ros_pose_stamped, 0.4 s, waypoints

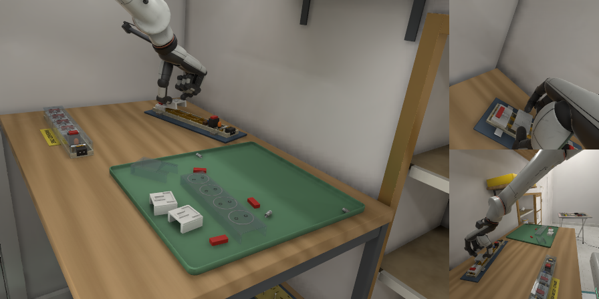R 684 236 49, -2 10 -99, 96 29 1, 21, tips 24 38 156, 24 96 157, 9 64 89, -15 62 80, -31 59 72. Camera 207 -762 365, 51 77 -38, 85 -53 8
pose: {position: {x: 0.6838, y: 0.2363, z: 0.0491}, orientation: {x: -0.593, y: -0.804, z: -0.035, w: 0.040}}
gripper: {position: 0.0207}
thumb: {thumb_x: 0.0241, thumb_y: 0.0381, thumb_z: 0.1556}
index: {index_x: 0.0237, index_y: 0.0962, index_z: 0.1570}
middle: {middle_x: 0.0093, middle_y: 0.0640, middle_z: 0.0893}
ring: {ring_x: -0.0145, ring_y: 0.0616, ring_z: 0.0798}
little: {little_x: -0.0315, little_y: 0.0592, little_z: 0.0723}

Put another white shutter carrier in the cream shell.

pose: {position: {x: 0.6836, y: 0.2367, z: 0.0476}, orientation: {x: -0.579, y: -0.808, z: -0.059, w: 0.094}}
gripper: {position: 0.0058}
thumb: {thumb_x: 0.0248, thumb_y: 0.0521, thumb_z: 0.1500}
index: {index_x: 0.0261, index_y: 0.0815, index_z: 0.1510}
middle: {middle_x: 0.0093, middle_y: 0.0640, middle_z: 0.0892}
ring: {ring_x: -0.0150, ring_y: 0.0611, ring_z: 0.0800}
little: {little_x: -0.0309, little_y: 0.0592, little_z: 0.0722}
